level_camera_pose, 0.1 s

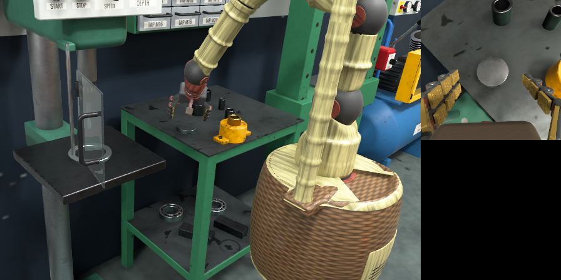R -29 586 1440, -7 78 62, 100 9 0, 112. Camera 667, 4 43 90, 100 -9 0
R493647610493578562600509500112

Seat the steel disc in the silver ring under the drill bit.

R493652615492578561600509501106
